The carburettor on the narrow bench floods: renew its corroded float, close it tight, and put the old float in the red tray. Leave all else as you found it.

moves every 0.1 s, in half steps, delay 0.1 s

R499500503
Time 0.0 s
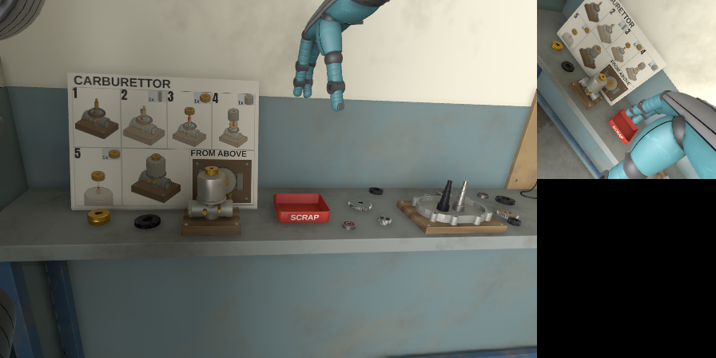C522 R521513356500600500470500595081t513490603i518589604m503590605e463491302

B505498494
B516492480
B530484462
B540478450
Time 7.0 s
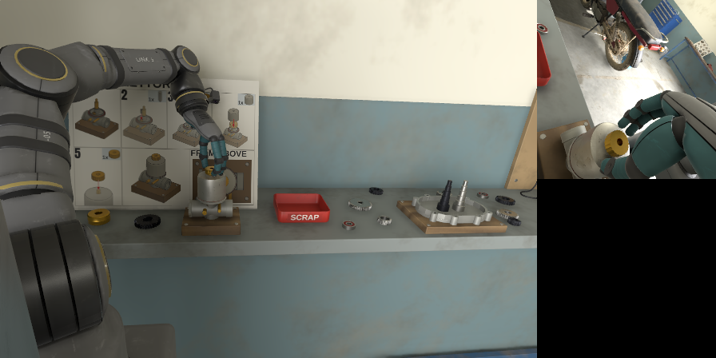C522 R479560419501600500560499420038t512514605i520565605m505565605e431518366

R502510499
R501510502
R501500502
hold
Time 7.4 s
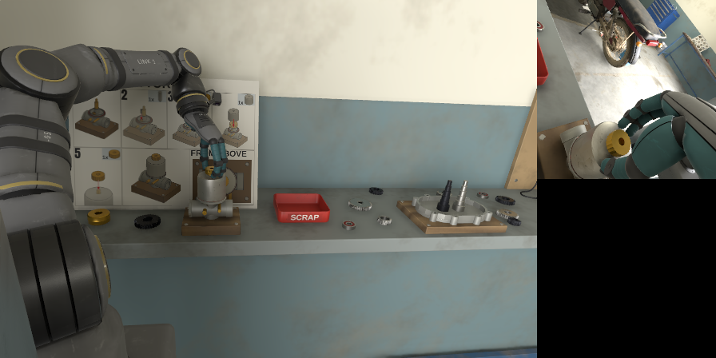C522 R479561419501600500558500419038t512514605i520564605m505564605e431518366

Ri501500501m500500501
hold
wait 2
R500500500500498500500t500505500i500494500m500495500
R500498500t500511500i500488500m500489500
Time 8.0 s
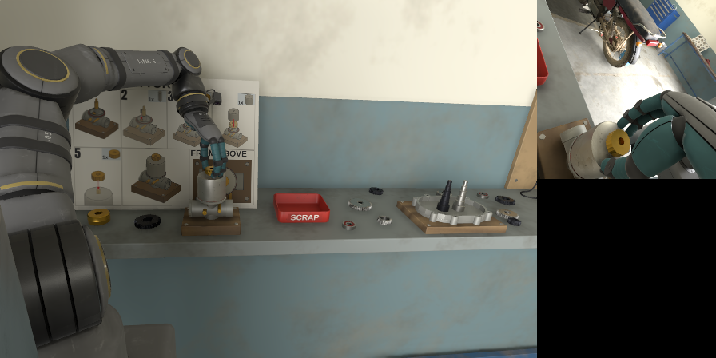C522 R479561419500600500558500419038t512514605i520564606m505564605e431518366

R500498500500496500500t500512500i500485500m500487500
R501498502500494500500t500511500i500492499m500492500
Rt501504499i499495498m500498499
R500500503500492500500t502514495i498490496m500494496
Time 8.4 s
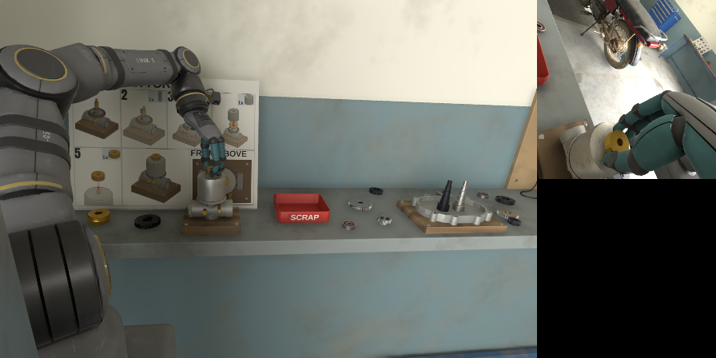C522 R479561418501600500560500420021t512522606i521555607m505555607e431518366

R500500503500486500500t503523491i497485495m500489494
R501500502500476500500t503526489i497484494m499487494
R501498502500458500500t503525490i497483494
R501498502500440500500
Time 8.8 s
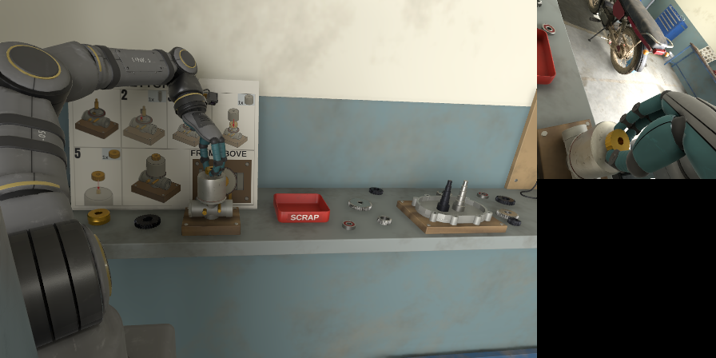C522 R479561418500600500565500424019t513524604i520556606m505555605e429517365

R501498502500410500500e470446426
R501498502500386500500
R501498502500368500500
R501496502500360500500e531410373
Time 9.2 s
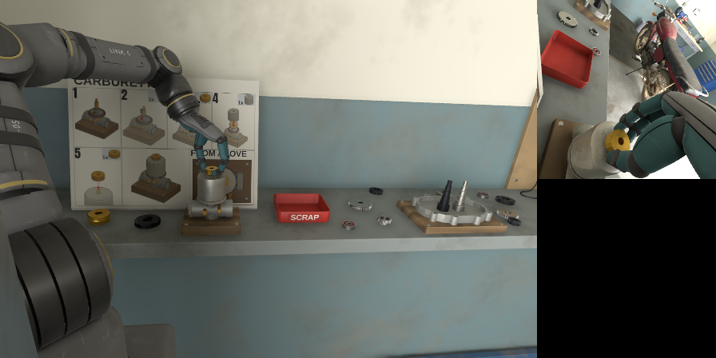C522 R479561418500600500594500467018t512524604i521555606m504554605e424510354

R502496503500358500500
R502496503500358500500
R500498503500362500500
R500500503500368500500e612454419
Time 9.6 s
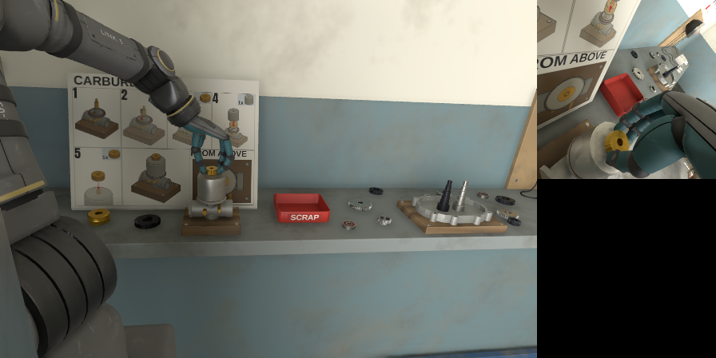C522 R480560418500600500589500545018t512523604i521555606m504554605e432495334

R498502504498376501500
R498500504500384500500
R497500502500388500500
R497500502500386500500
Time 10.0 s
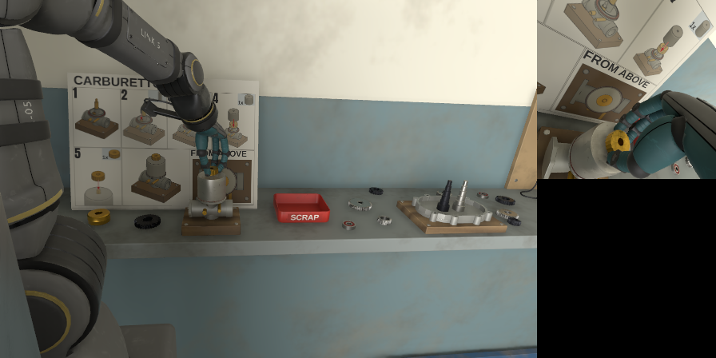C522 R480560418500600499546501589018t511524604i521555606m504554605e449489323

R497498502501382502500
R497498502501374502500
R497498502502366503500t506525490m501490496
R497496502502360503500
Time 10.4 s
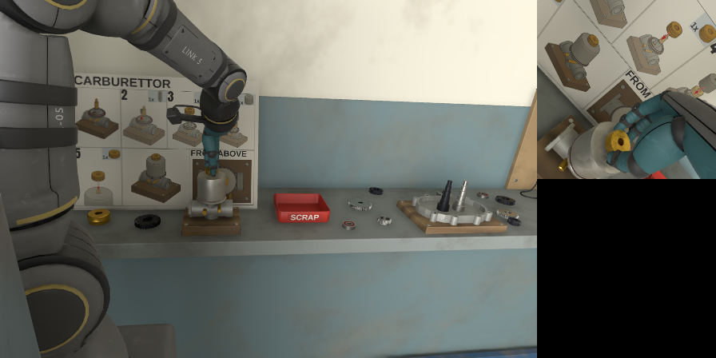C522 R480561419501600499473501596018t511524604i521555606m504553605e459489325

R496496501502358503500
R497496500501358502500
R496496498501360502500
R499496498498360501500
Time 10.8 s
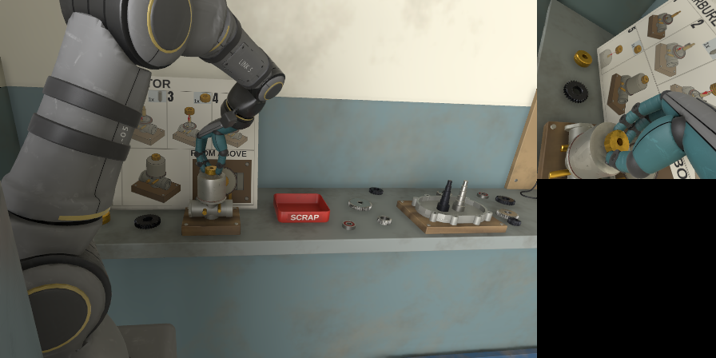C522 R480560419501600500412501548018t512523604i521554606m505553604e475494336

R499496498498360501500
R500496497498360501500
R500496497498366501500
R500496497498402501500
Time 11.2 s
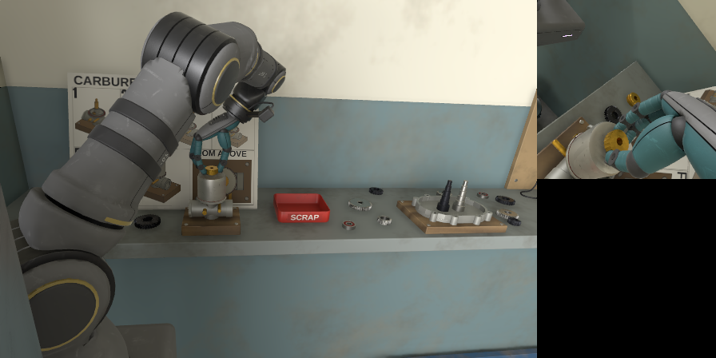C522 R479560419500600501405500470018t513523604i521554606m505553604e485506352

R500496497498444501500
Rt503520493i497487496m500495498
hold
Rt503522492i497485495m500493497
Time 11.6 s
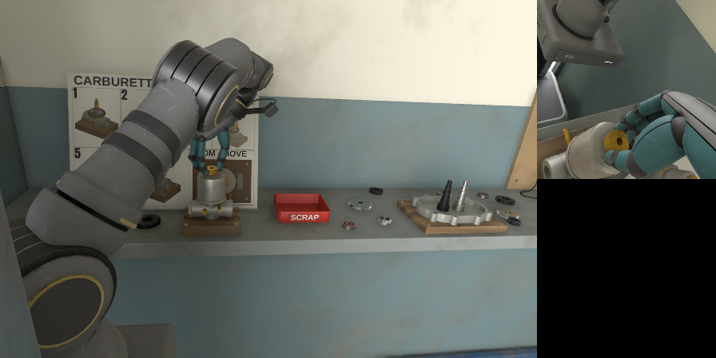C522 R479560419500600500420500440019t513523604i520555606m505553605e484513361

Rt503525490i498484494m500491496
Rt502514496i499491497m500495498
R502496499t500501500i500499500m500499500
R502494499502512499500t500499500i499501500m500501500
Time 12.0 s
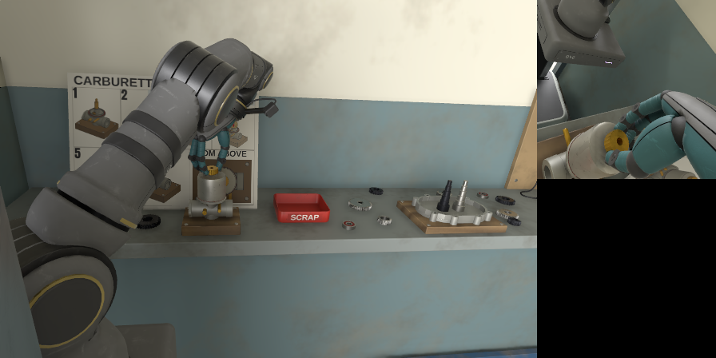C522 R479560419500600500420499440019t513522604i520555606m505554605e484513361

R502494499502530499500t500499500i499502500m500502500
R502496499502560499500t501499500i499502500m500502500
R502498499500596500500t501498500i500502500m500502500
R500498500500624500500t501495500i500505500m500505500
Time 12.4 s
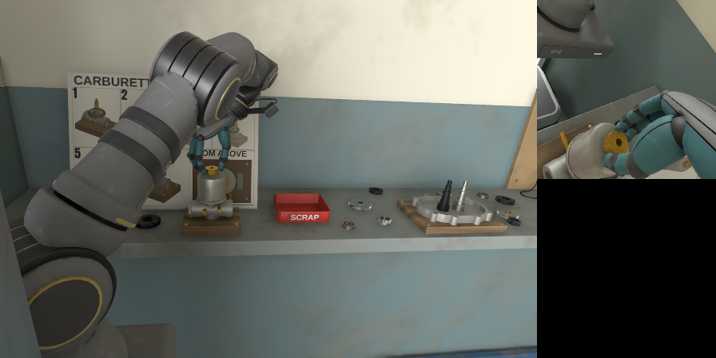C522 R479560419500600500410501457025t513520605i519558606m505556605e485511358

R500498500500638500500t500497500
R500498500500644500500i500502499
R500500500500644500500
R500500500501644502500
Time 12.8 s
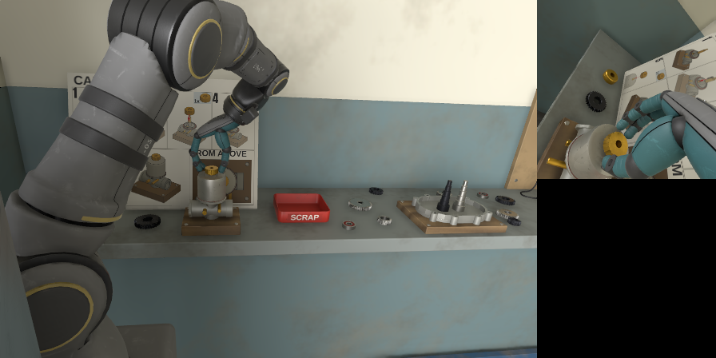C522 R479560419501600500403501522032t513517604i520562606m505561605e481499343

R500502500501644502500t500501500
R503502500500642500500
R503502500500638500500
R503500500502634499500
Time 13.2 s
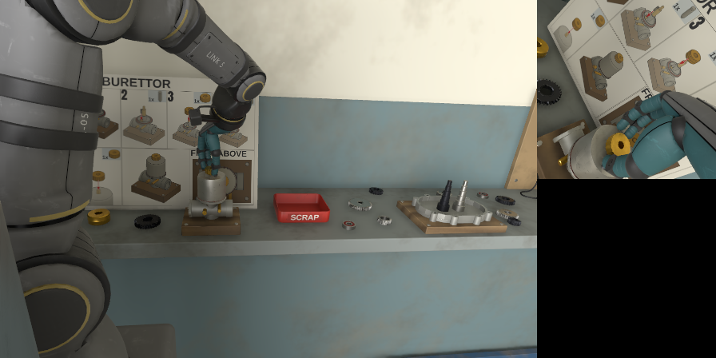C522 R479560419500600499459501591031t513518604i520561605m505561605e465490329

R501498502502628499500e419496464
R500496503502624499500e415504486
R500498503502626499500
R500500503502632499500e380528538
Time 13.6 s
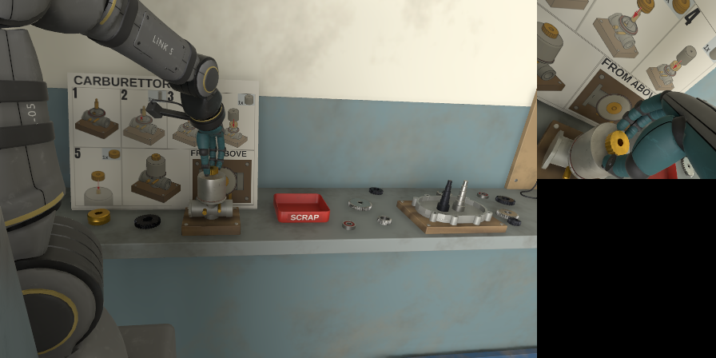C522 R479560418500600499530501595031t513518604i520561605m505561605e451489322

R500500503502638499500
R502504503502642499500
R501508504500644500500
R501508502500646500500
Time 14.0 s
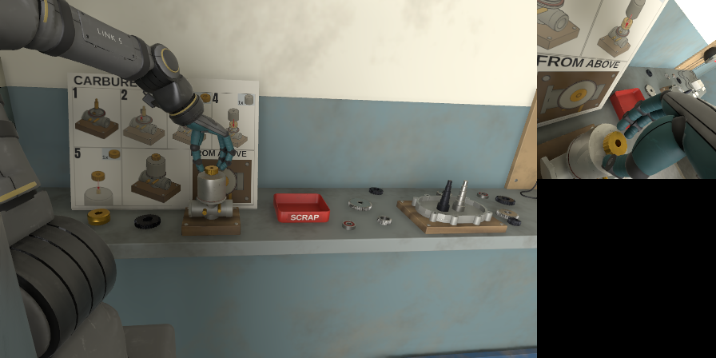C522 R479559418500600500583500555031t513518604i520561605m505561605e430495331

R500506503500646500500
R500506500500644500500
R500504500500644500500
R500504500498642501500
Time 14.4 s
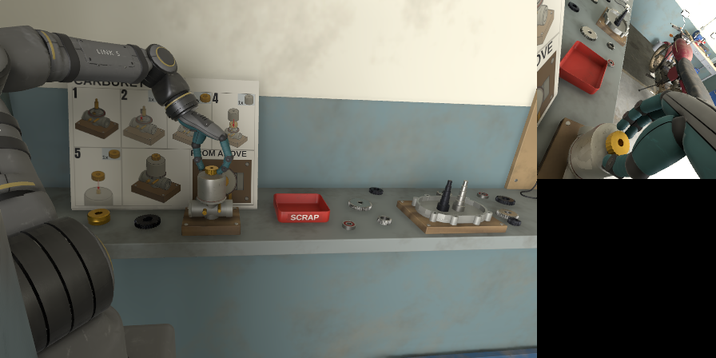C522 R479560419500600501594500466031t513518604i520561605m505561605e419511351

R502500499498612501500
R502500499498566501500
hold
hold
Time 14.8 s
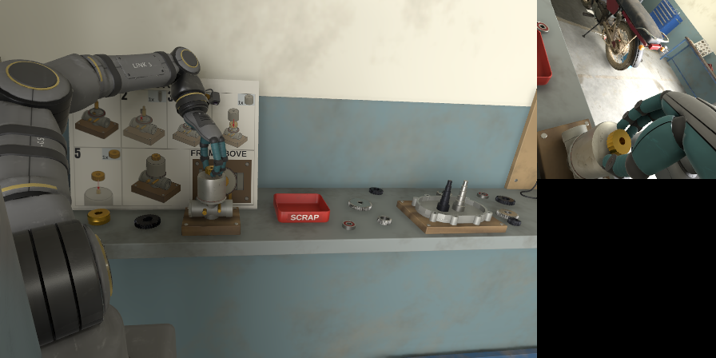C522 R479561419500600500561500421031t513518605i520561605m505561605e428522367

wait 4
R503498500
hold
hold
hold
Rt500501500m500499500
R500498500500496500500t500507500i500494500m500493500
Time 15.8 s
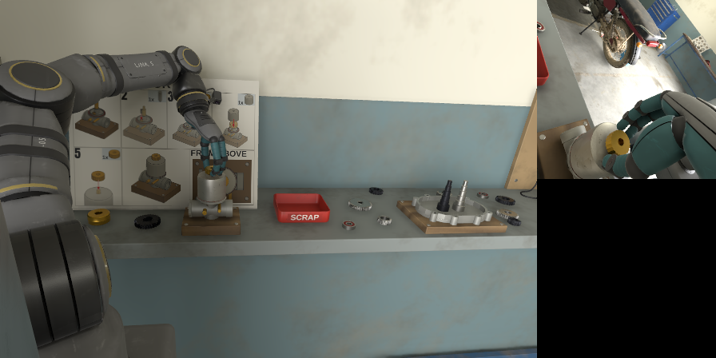C522 R479560419500600500559500419031t513518604i520561605m505561605e429522368

R500498500500494500500t500512500i500489500m500488500
R500498500500488500500i500489500m500492500
R500500500500472500500t500503499i500500499m500499499
R501500502500452500500t501511496i499498498m500497497
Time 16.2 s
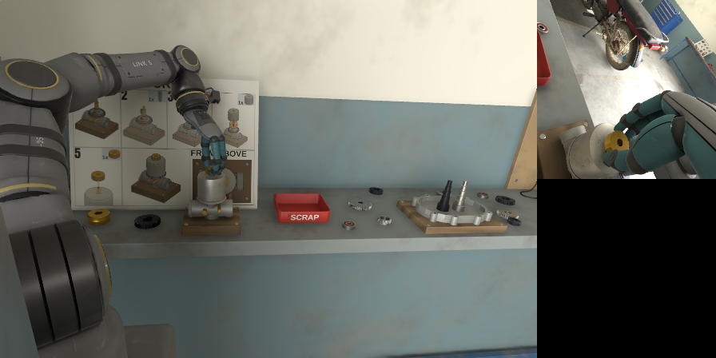C522 R479560419500600500562500422021t513522606i520556606m505556607e428522367

R501500502500420500500t501517493i499495497m500494495e457456435
R503498500500390500500t501516495i499493498m500493497
R502498499500368500500t501514496i499492499m500492498
R502498499500360500500m500492498
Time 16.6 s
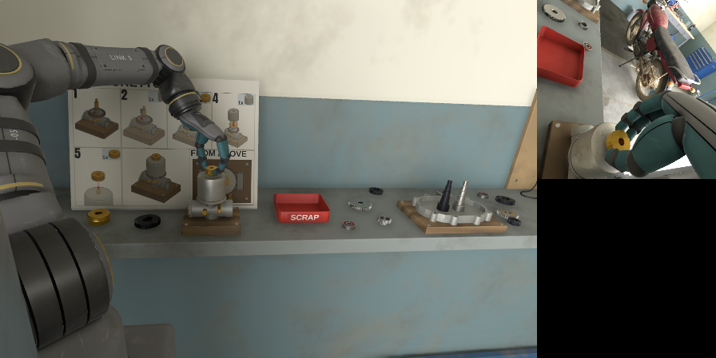C522 R479560419500600500591500458020t513524604i520557605m505556605e422516359

R503498500500358500500t500515495i499492498m500492497
R503498500500356500500t500517495m500492497
R502496503502356499500
R501496502502358499500
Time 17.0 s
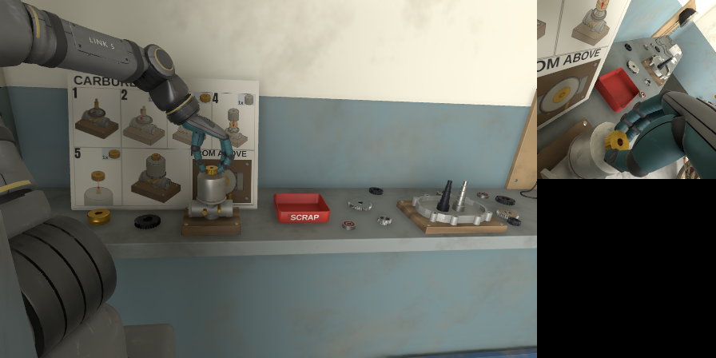C522 R479560418499600500596501527020t514524604i520556605m505555605e423501338

R501498502502366499500
R501502504500374500500
R501504504500382500500
R501502504500386500500
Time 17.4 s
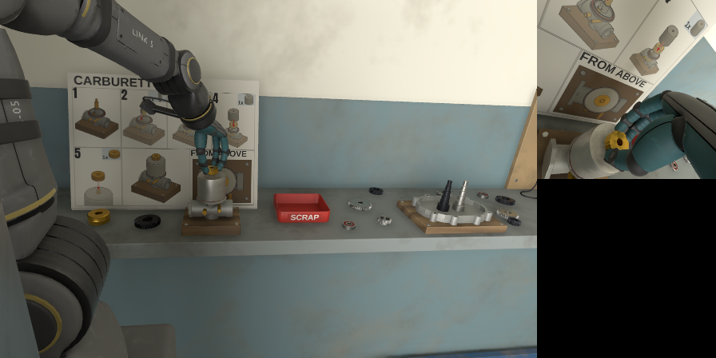C522 R479560418500600500549500587019t514524604i520556605m505556605e445490323

R500500503502388499500
R500500503502378499500
R500498503503368500500
R500498503501360502500
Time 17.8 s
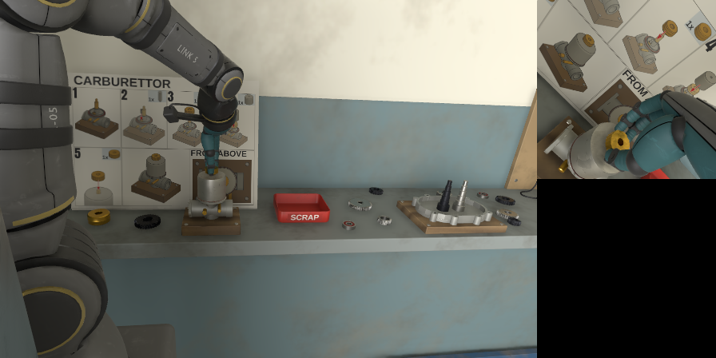C522 R480560418501600499478501597019t514524604i520556605m505555605e457489324

R500498503501356502500
R500498503501356502500
R498498501501354502500
R498498501500356500500
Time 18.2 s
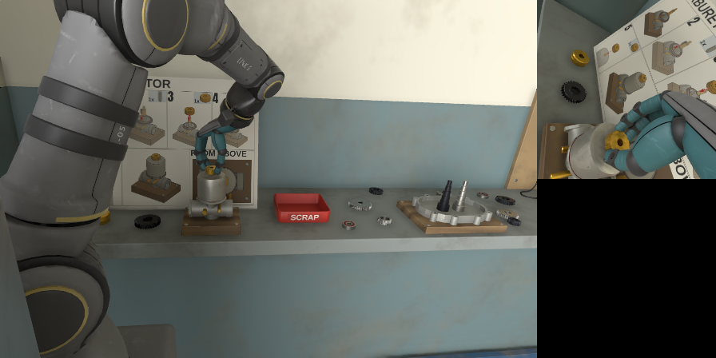C522 R480560419500600500414500551019t514523605i520556605m505555605e474494335

R498498501500356500500
R500498500500356500500
R500496500498360501500
R500496500497398500500t498518494
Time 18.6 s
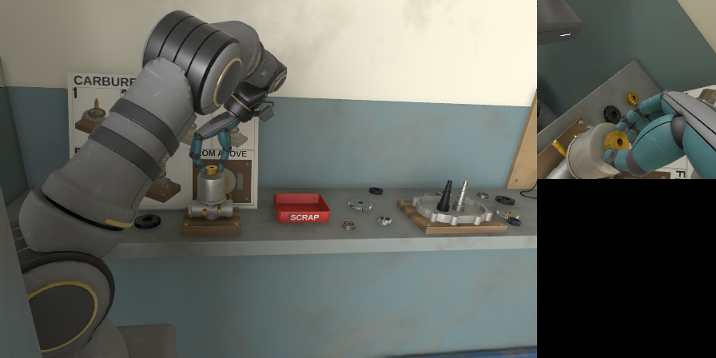C522 R479560419500600501404500472019t514523605i520556605m505554605e485506351

R500496500497442500500
hold
hold
hold
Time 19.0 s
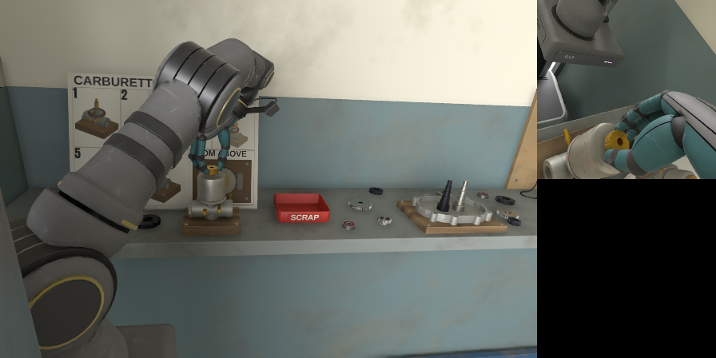C522 R479560419500600500420500440019t514523604i520556605m505555605e484514361

hold
Rt499510497i499496499m500496499
R502494499500504500500t500501500i500499500m500499500
R502494499500522500500t500499500i500501500m500501500
R502494499502546499500t500499500i500502500m500502500
R502496499502584499500t500499500i500502500m500502500
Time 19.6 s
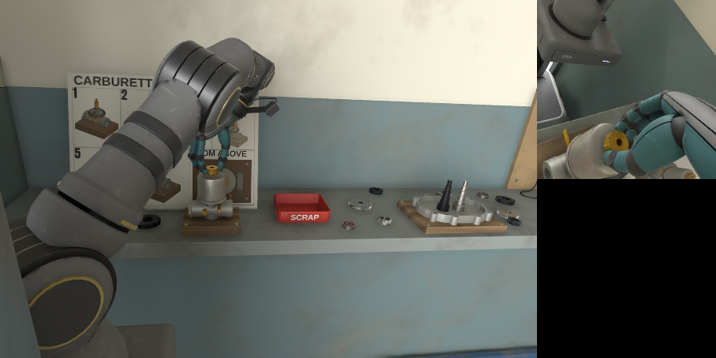C522 R479560419500600500418499442022t514521605i520556605m505555605e485513360

R502496499502614499500t500498500i500503500m500503500
R500496500500634500500t500497500m500503500
R500496500500642500500i500501500
R500498500498644501500i500501500m500502500
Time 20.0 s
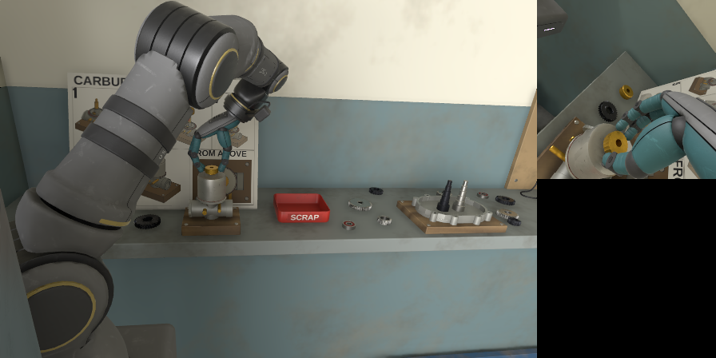C522 R479559419501600500400501504028t514519605i520560605m505559605e485504349

R502500499500646500500t499499500
R503500500500646500500
R503500500502644499500
R503500500502642499500
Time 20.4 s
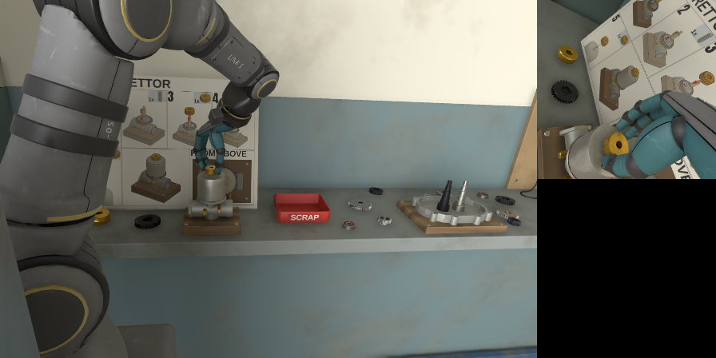C522 R479559419500600499436501577030t513518605i520561605m505560605e471492333

R502500499502638499500
R501500502502634499500e417494458
R500498503503628500500e417500480
R501498504503626500500
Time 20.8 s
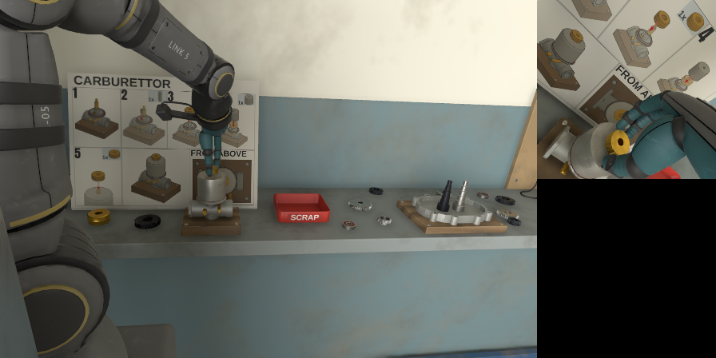C522 R480560418500600499509501600031t513518605i520561605m505561605e455489323

R500498503502628499500e390522531
R500500503502634499500
R500502503502642499500
R500508503500644500500
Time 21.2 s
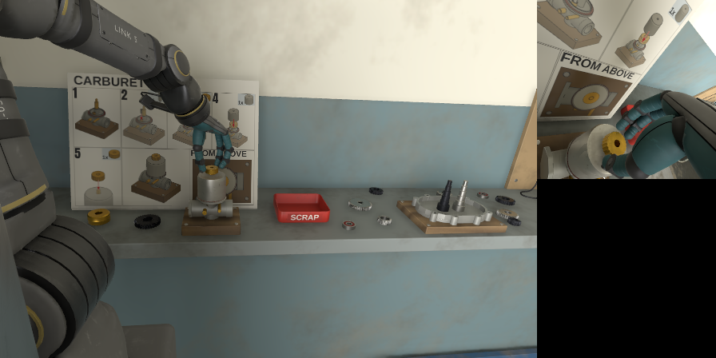C522 R479558418500600500573500568031t513518605i520561605m505561605e438491326

R501508502500646500500
R501508502500646500500
R501506502500644500500
R501504502500644500500
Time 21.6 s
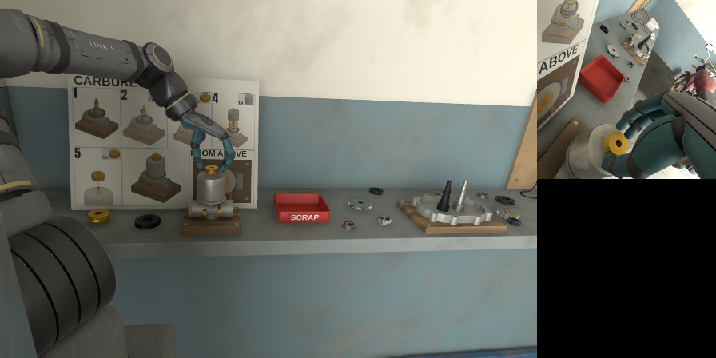C522 R479559419500600501600500492031t513518605i520561605m505561605e420506344

R500504500498644501500e556574622
R500502500498624501500
R502500499498580501500
hold
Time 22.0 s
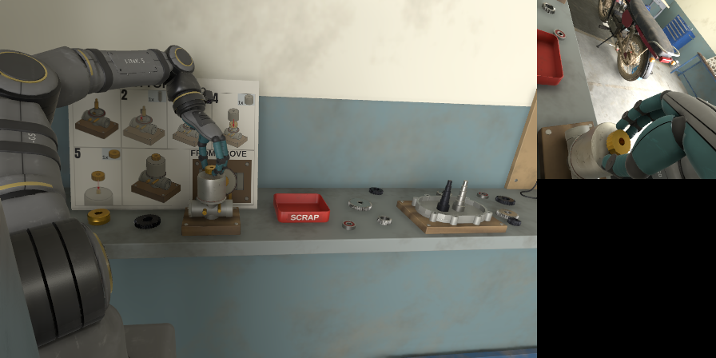C522 R479560419501600500566500425031t513518605i520561605m505561605e426519364

hold
hold
hold
R500498500500498500500t500503500i500498500m500498500
R500498500500496500500t500509500i500493500m500492500
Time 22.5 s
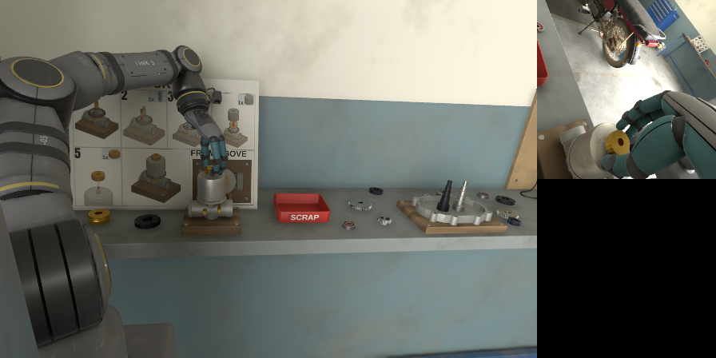C522 R479560419500600500558500419030t513518605i520561605m505560605e429521368

R500498500500492500500t500510500i500491500m501491500
R502498499500488500500t500506499i499498500m500498499
R501500502500474500500t501510496i499497498m500497497
R501500502500454500500t501517493i498494497m499494496
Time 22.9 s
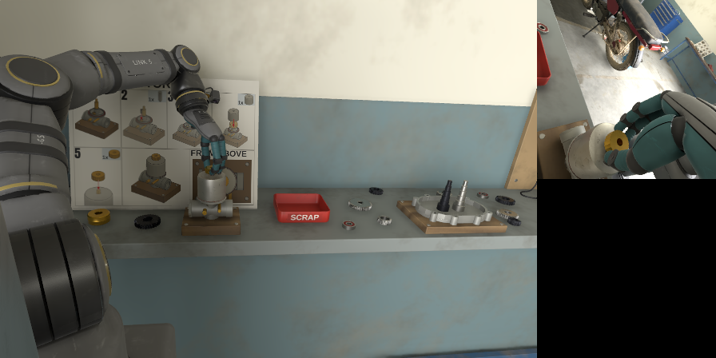C522 R479560419500600500562500422021t513523605i520557606m505556605e428521367

R503498500500420500500t501516494m500493497e460456435
R502496499501390502500t501516495i499492498m500492497
R502496499500368500500m500492498
R503496500500360500500
